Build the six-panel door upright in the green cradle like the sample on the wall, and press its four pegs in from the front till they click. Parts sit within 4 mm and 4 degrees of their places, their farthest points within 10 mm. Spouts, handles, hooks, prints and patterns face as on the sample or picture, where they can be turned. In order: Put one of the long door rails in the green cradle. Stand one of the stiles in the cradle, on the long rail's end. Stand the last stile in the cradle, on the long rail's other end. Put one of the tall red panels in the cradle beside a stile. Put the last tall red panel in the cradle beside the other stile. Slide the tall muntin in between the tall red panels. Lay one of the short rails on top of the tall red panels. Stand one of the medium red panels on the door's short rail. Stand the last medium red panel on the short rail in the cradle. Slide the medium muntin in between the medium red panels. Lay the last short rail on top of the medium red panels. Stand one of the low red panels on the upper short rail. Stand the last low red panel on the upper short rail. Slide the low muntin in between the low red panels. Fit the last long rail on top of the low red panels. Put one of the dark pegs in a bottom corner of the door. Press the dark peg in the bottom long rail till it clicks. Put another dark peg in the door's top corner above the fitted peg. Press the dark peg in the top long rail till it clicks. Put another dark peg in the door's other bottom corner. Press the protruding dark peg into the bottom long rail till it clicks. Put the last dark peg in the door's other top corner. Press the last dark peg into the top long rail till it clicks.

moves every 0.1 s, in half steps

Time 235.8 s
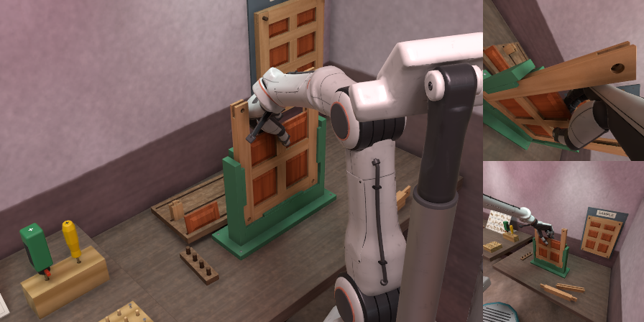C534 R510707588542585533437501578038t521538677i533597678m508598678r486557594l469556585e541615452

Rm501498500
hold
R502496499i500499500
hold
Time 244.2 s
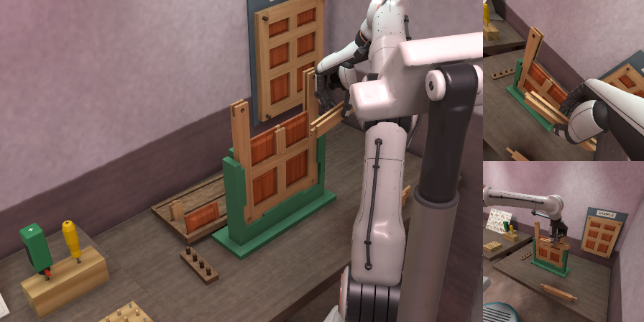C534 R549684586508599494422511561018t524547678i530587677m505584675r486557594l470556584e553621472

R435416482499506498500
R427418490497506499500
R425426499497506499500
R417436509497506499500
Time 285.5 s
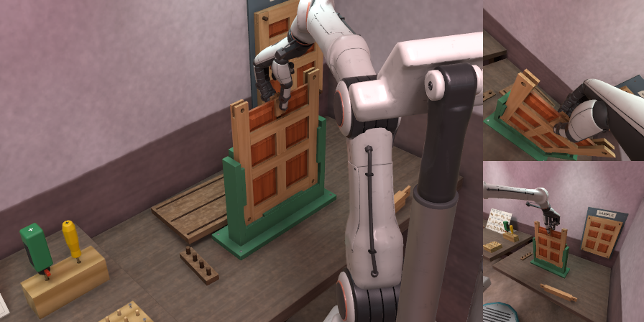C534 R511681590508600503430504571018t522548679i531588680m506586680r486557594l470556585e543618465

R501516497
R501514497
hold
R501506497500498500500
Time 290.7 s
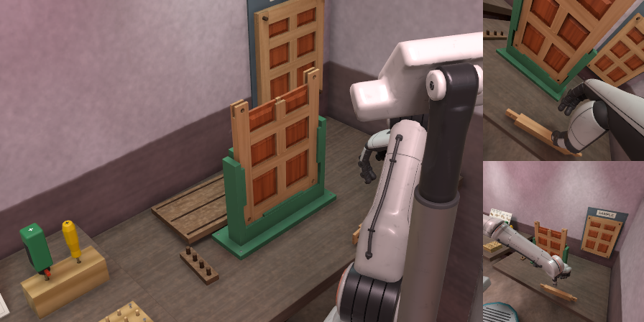C534 R584748585499600501428499569050t521531677i534602678m509602678r486557594l470556585e570631484

R526586501497500499500
R517570500499500498500
R508550499
R502526499501500497500
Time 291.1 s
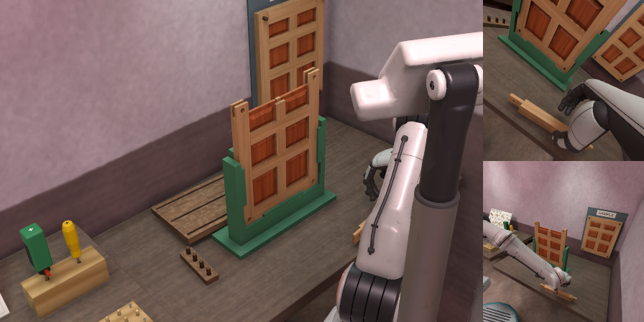C534 R587762585499600500428500569050t521531677i534602678m509602678r486557594l470556585e575638491

R499512498
hold
hold
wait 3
R497498499
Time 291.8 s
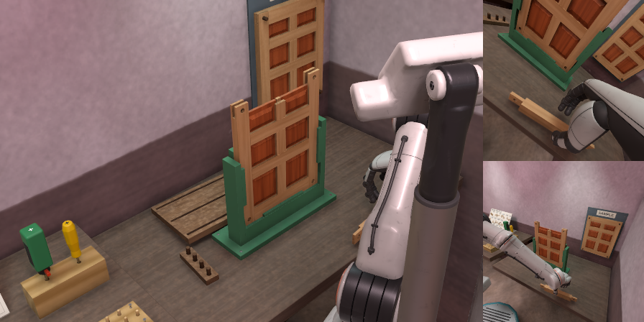C534 R587763585500600500428500569050t521531677i534602678m509602678r486557594l470556585e575639491

hold
hold
hold
R496512500t500506500i500494500m500495500
R494526500498500501500
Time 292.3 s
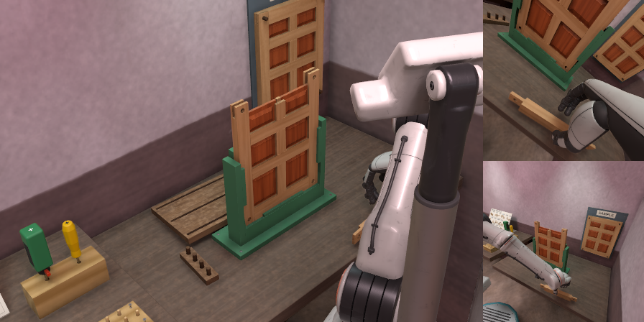C534 R587765585500600500428500569045t521534677i534599678m509600678r486557594l470556585e575639491

R496538500i500494500m500495500
R497540499t500505500i500495500m500495500
R499532498t500504499i500497499m500498499
R499522498t501515496i499491497m500493497r499500497l500500497
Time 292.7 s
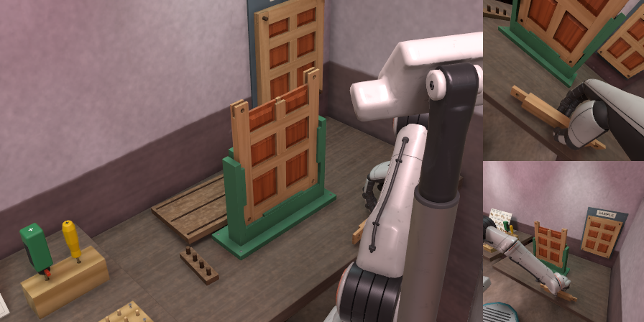C534 R587773585500600499428501569032t521540676i534593678m509595677r486557594l470556585e577643495

Rt500501500i500498500m500499500r499500500l500499500
R499502498t501509498i499495499m500495499r500500498l500500498
Rt501514496i499493498m500493498r500500496l501501496
Rt500496501i500502501m500501501r500500501l500500501
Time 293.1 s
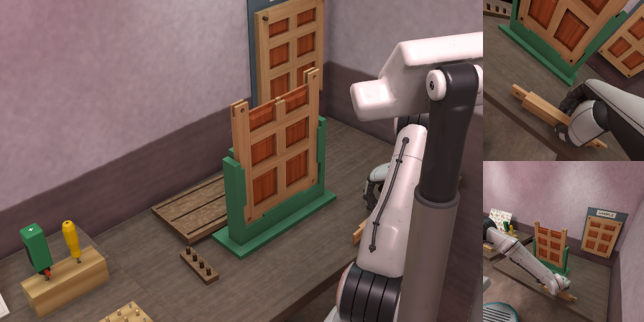C534 R587774585500600499428501569020t522548675i533589677m509590676r486557591l470556582e577644495

Rt500501502i497493500m497492501
Rt502518498i497485495m497485493
hold
Rt503527493
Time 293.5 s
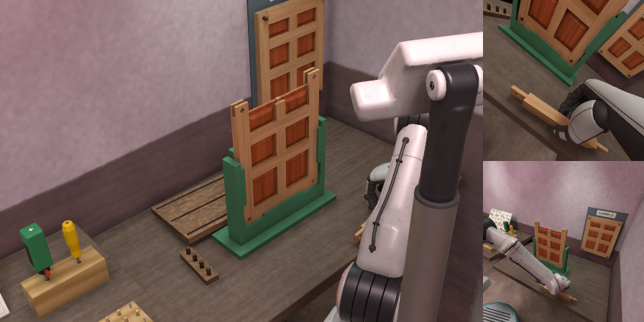C534 R587773585500600499428501569019t521544678i531584676m505584675r486557594l469555585e577643495

Rt504533489m501492495
Rm501492496
Rt503531490
R497498499i499487496m501489495
hold
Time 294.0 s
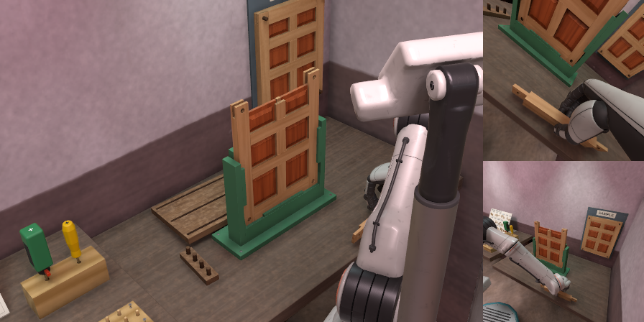C534 R587773585500600499428501569018t522547678i531587677m506586675r486557594l469555585e577644495

hold
hold
R499484498
R497464499
R494438500
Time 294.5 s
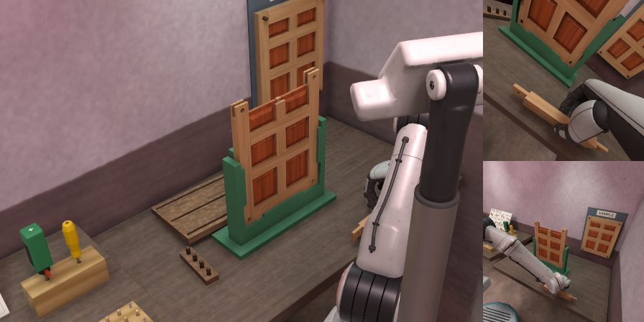C534 R587772585500600499428501569018t522548678i531587677m506586675r486557594l469555585e576642494

R489420500500498500500
R480404499497498499500
R471398498
R463394497496500500500
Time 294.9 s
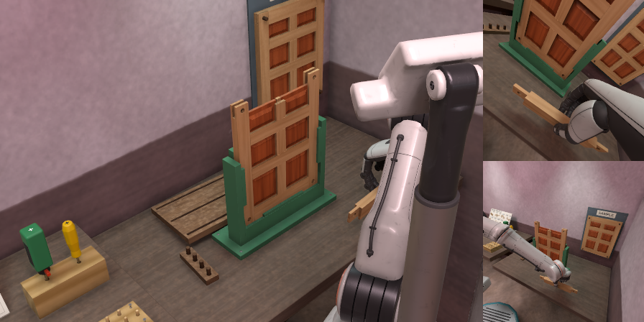C534 R583754585500600499427501569018t522548678i531587677m506586675r486557594l469555585e571634487

R460394496496498500500
R456396498496498500500
R452398497
R449402496496500500500
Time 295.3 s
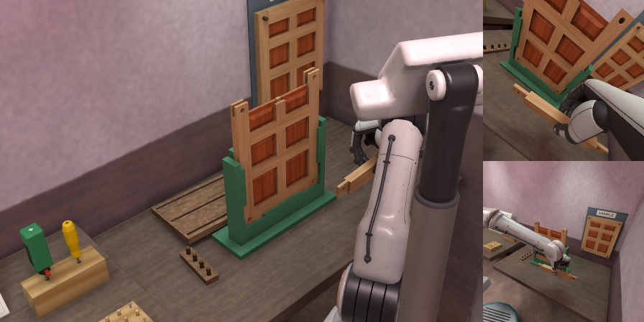C534 R573729584501600496427503568018t523548678i531587677m506586675r486557594l469555585e564626479

R447400495
R447400495497498499500
R445402496495498498500
R445404498
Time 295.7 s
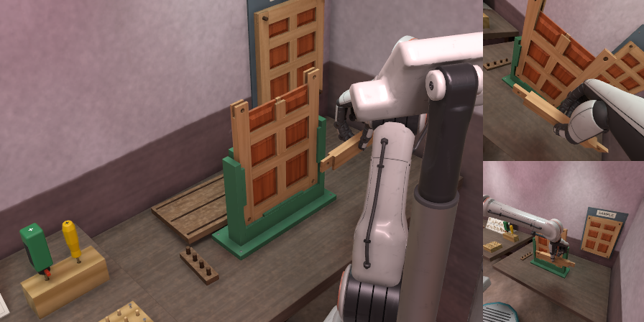C534 R562707584503600494426506567018t523548678i531587677m506586675r486557594l469555585e557622472

R443404497497500499500
R443406497497502499500
R438406496497502499500
R437406497497500499500
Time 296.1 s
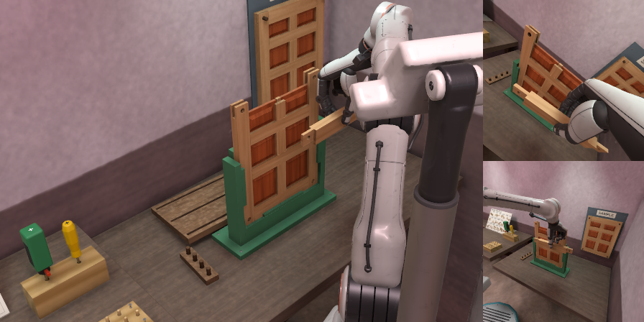C534 R549687583504600492427508568018t523548678i531587677m506586675r486557594l469555585e553620468

R435406499497500497500
R432410503
R431416504499500498500
R423422506499500498500
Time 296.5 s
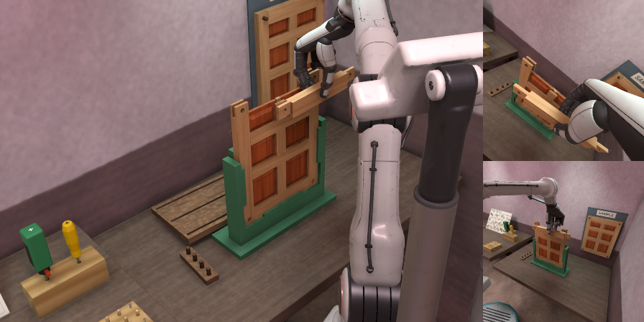C534 R534667584506599490427511568018t523548678i531588677m506586675r486557594l469555585e549620470

R419432512497500499500
R414450523
R417468528498500501500
R436488523498498501500
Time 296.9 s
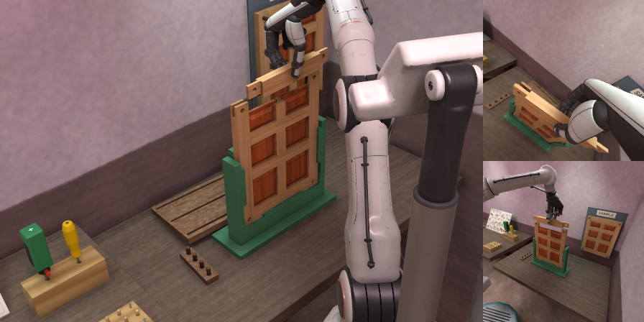C534 R516656589508599489428513568018t523548678i531588677m506586675r486557594l469555585e544626481

R459500516
R481502507
R494498502501500502500
R499496498
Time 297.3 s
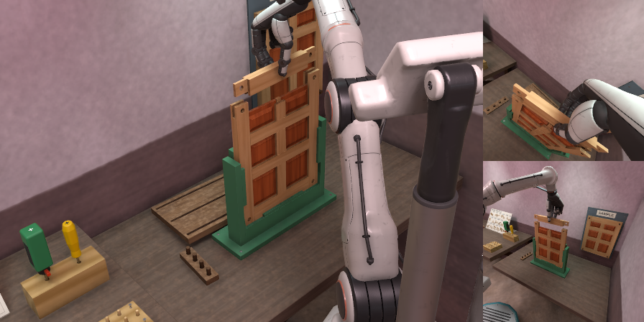C534 R511657591508599488427514567018t523548678i531588677m506586675r486557594l469555585e542629485

hold
hold
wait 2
R502498495
hold
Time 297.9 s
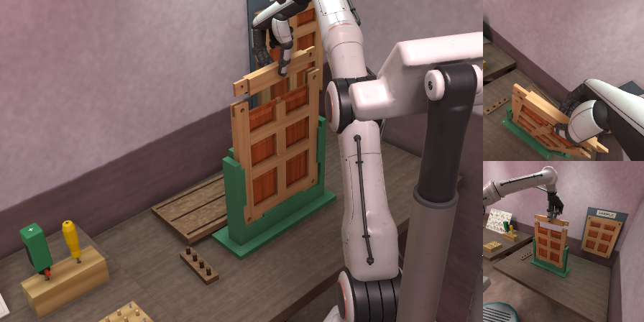C534 R511657591507599488427513567018t523548678i531588677m506586675r486557594l469555585e542628485

hold
hold
R500502496500502500500
R500506494503506501500
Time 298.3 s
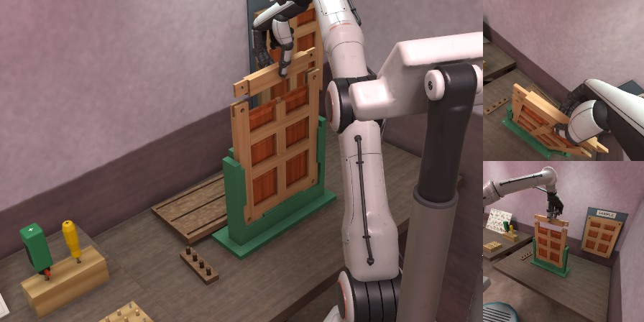C534 R511658591507599488428513568018t523548678i531588677m506587675r486557594l469555585e542628484

R500508494504506500500
R500510494504506500500
R500514496503506501500
R500516496503506501500
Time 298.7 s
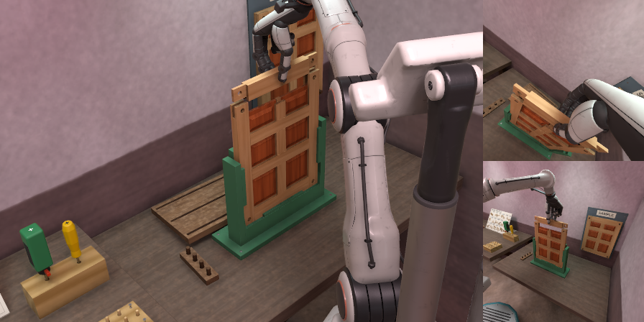C534 R511661591506599490431511572018t523548678i531588677m506586675r486557594l469555585e542625479

R500518496
R500520496
R501522497
R500528500
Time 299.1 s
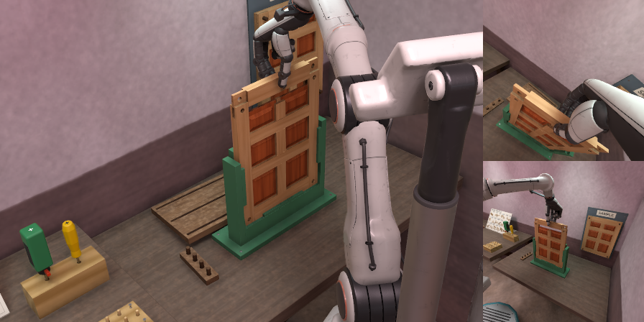C534 R511664590505599491432510572018t523548678i531587677m506586675r486557594l469555585e543623476

R501518497
hold
R500516500
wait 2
R503514497
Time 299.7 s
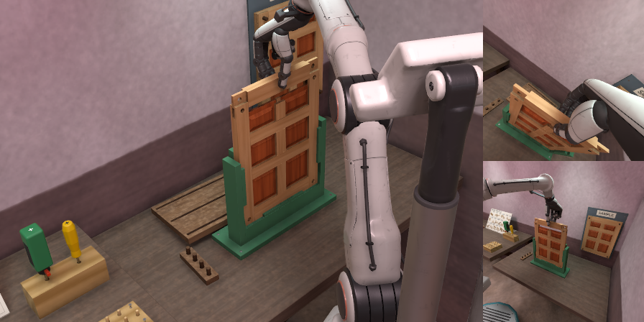C534 R511665590505599491432510572018t523548678i531587677m506586674r486557594l469555585e543623475

R504512494
hold
hold
R498512501
R495512504
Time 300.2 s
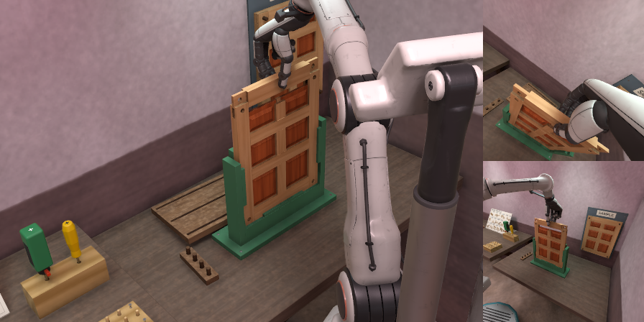C534 R511665590505599491432510572018t523548678i531587677m506586674r486557594l469555585e543623475

hold
hold
R502512499
R503512497
hold
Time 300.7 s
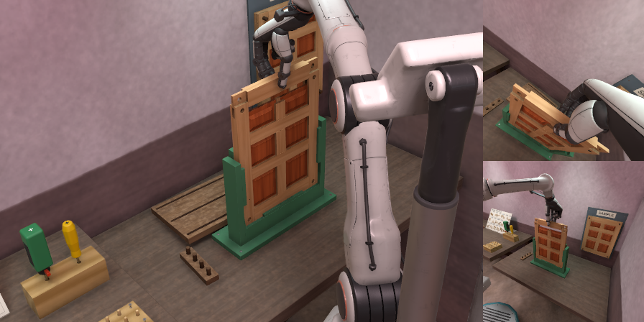C534 R510665590505599491432510572018t523548678i531587677m506586674r486557594l469555585e543623476

hold
hold
R502510495
R506508493
hold
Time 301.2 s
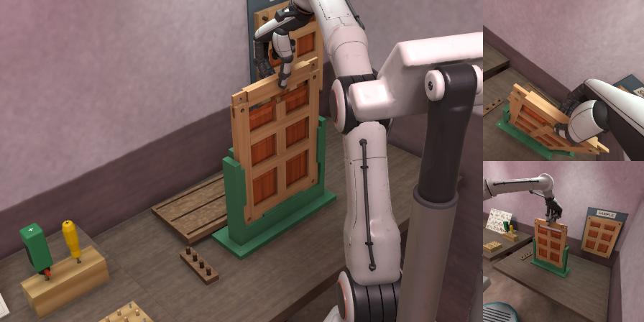C534 R511665590505599491432510572018t523548678i531588677m506587674r486557594l469555585e543623475

hold
R498508501
R493508505
R495508504
hold
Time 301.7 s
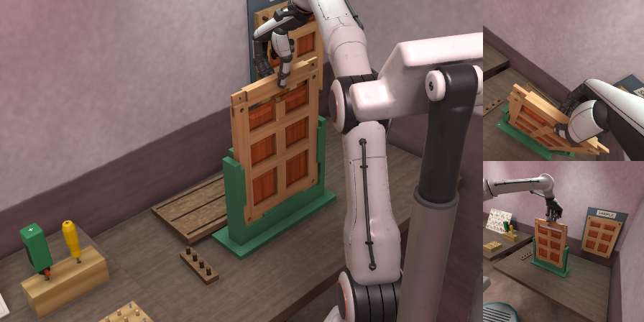C534 R510665591505599491432510572018t523547678i531587677m506586674r486557594l469555585e542623476

R501508497
R503508497
R503508497
hold
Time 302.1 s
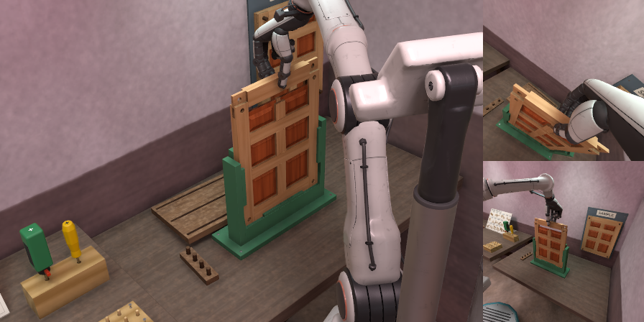C534 R510665590505599491432510572018t523548678i531587677m506586674r486557594l469555585e543623476

hold
R501504497t501515496i499493498m500494498
R499498498t499500500i500499500m500499500
Rt500499500i500501500m500501500
Rt500499500i500502500m500502500
Rt500499500i500502500m500502500
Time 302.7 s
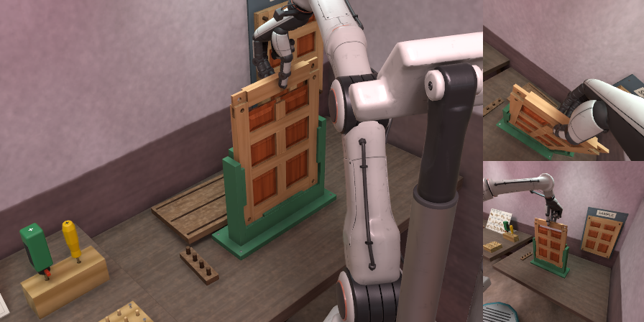C534 R510664590506599490432511572023t523545678i531589677m506588675r486557594l469555585e542623476

Rt500498500i500503500m500503500
Rt500491498i501508500m501509501
Rt499492499i502508501m502509502
R501498497t499495499i502505501m502506502
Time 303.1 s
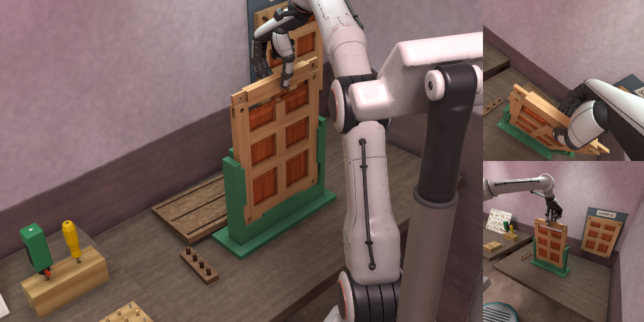C534 R510665590506599490432511572037t522538677i532596677m507596676r486557594l469555585e542623476

R511496506500498500500i502500501m502501502
R524496518499496498500i501497500m501499501
R538496530499496498500m501497501
R544494535500496500500m500498500
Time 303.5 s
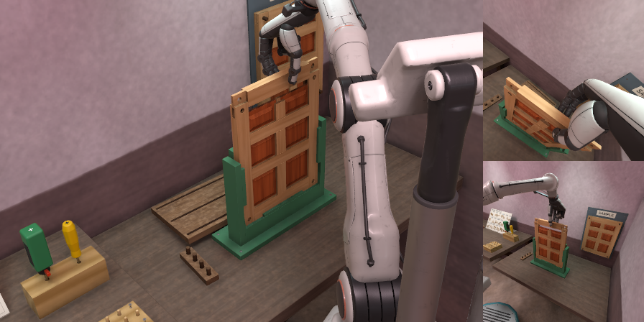C534 R516664596507599490430512570037t522537677i534595678m509596678r486557594l469555585e543626482

R546494536498494501500
R544496535497494499500t500501500
R532498526
R521498515
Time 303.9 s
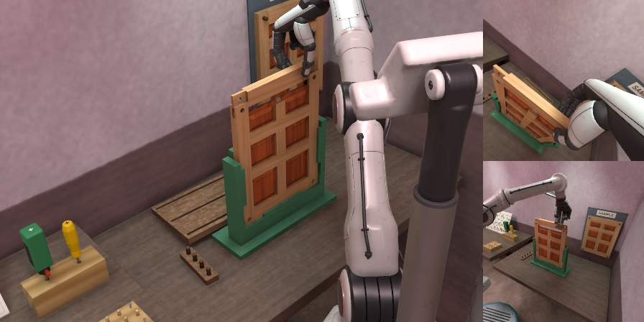C534 R525663603507599489428512568036t522538677i534595678m509595678r486557594l469555585e546635495

R509496505
hold
hold
R500500496500498500500
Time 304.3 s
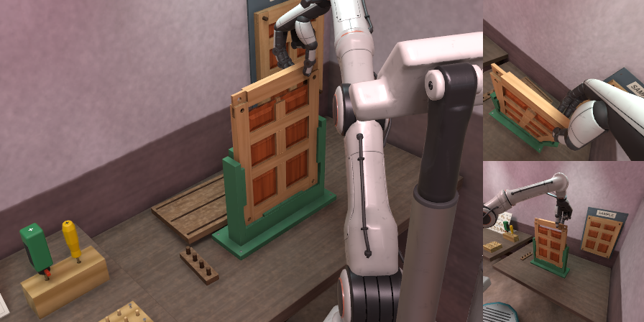C534 R525663603507599489428513568036t522538677i534595678m509595678r486557594l469555585e547637497

hold
R501498497
hold
Rt500505500i496495500m497495500
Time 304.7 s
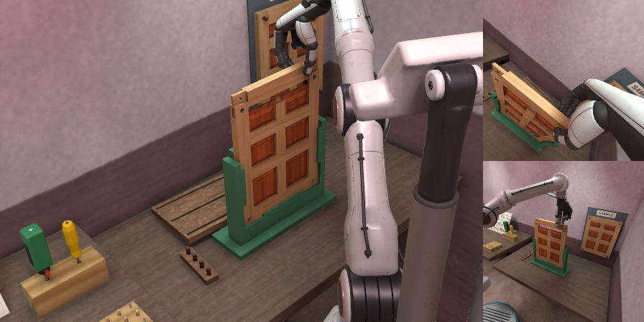C534 R526663603507599489427513567036t522538677i534595678m509595678r486557594l469555585e547638497

Rt502522497i497485496m497485494
Rt503524496i498485495m498485493
Rt503524495i499484495m500485493
Rt503529492i499485495m501486493
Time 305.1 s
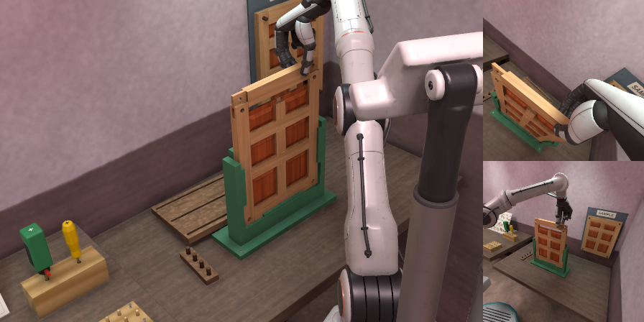C534 R526663603507599489427513567018t523547677i531588677m506585674r486557594l469555585e547638497

Rt503533489i499485494m501486492
Rt502534488i499485494
hold
Rm500486493
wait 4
R497498499
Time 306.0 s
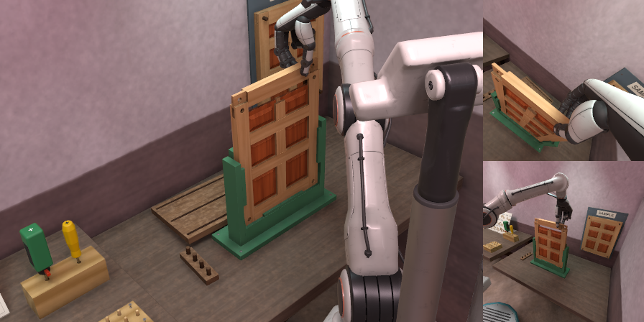C534 R526663603507599489427513567018t522548678i531588676m505585674r486557594l469555585e547638497

hold
hold
R497496499499500496500
R497496499496500495500
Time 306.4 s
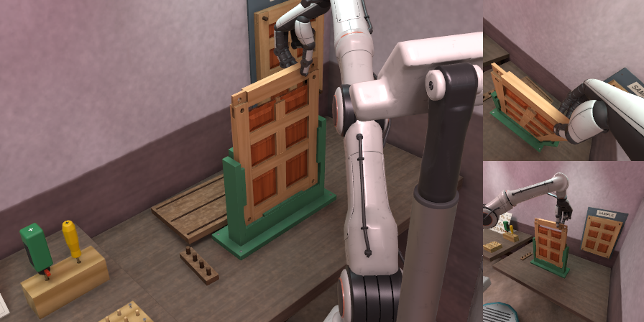C534 R525663603508599489427514567018t522547678i531588676m505585674r486557594l469555585e547639499

R497498499496500495500
R499498496497500497500
R499498496
hold
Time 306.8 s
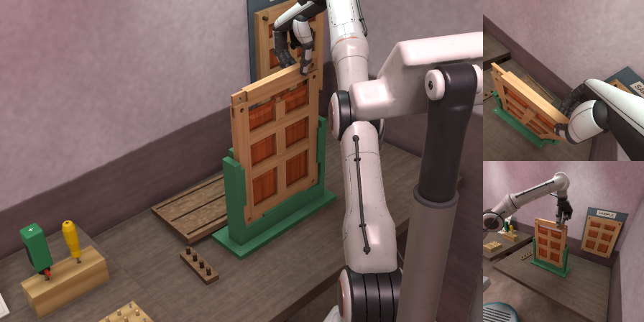C534 R525663604511598486428517567018t522547678i531588676m505585674r486557594l469555585e546644503

hold
R499502498
R497504499
R496504501
R494504502
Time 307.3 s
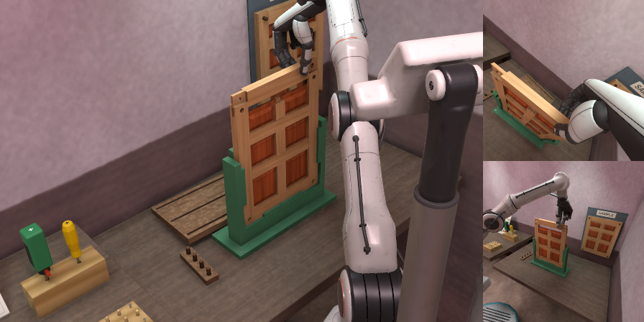C534 R525663604511598486428517567018t522547678i531588676m505585673r486557594l469555585e546645504

R494504502
R494504502
R497504499
R502504495
